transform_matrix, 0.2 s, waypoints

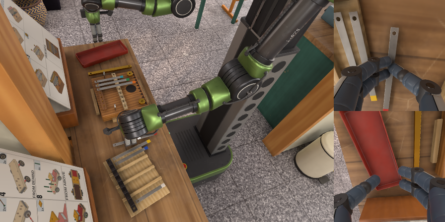R 527 -344 147, -1 0 -100, -1 100 0, 28, tips 0 -23 145, 12 22 147, -12 22 147. L 519 148 23, 0 0 -100, 1 -100 0, 0, tips 0 8 145, 12 -5 146, -12 -5 147. Base. Camera 618 556 808, -30 -51 -81, -92 36 12
right matrix: -1.000 -0.011 -0.007 0.527 -0.011 1.000 -0.001 -0.344 0.007 -0.001 -1.000 0.147; gripper: 0.028; thumb: 0.000 -0.023 0.145; index: 0.012 0.022 0.147; middle: -0.012 0.022 0.147
left matrix: 1.000 0.009 0.000 0.519 0.009 -1.000 0.000 0.148 0.000 0.000 -1.000 0.023; gripper: 0.000; thumb: 0.000 0.008 0.145; index: 0.012 -0.005 0.146; middle: -0.012 -0.005 0.147
base: 0.000 0.000 0.000

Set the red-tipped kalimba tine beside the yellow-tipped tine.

right matrix: -1.000 -0.019 -0.006 0.527 -0.019 1.000 -0.002 -0.344 0.006 -0.001 -1.000 0.146; gripper: 0.029; middle: -0.012 0.023 0.146
left matrix: 1.000 0.010 -0.002 0.519 0.010 -1.000 0.001 0.149 -0.002 -0.001 -1.000 0.019; thumb: 0.000 -0.002 0.141; index: 0.012 0.001 0.143; middle: -0.012 0.002 0.144
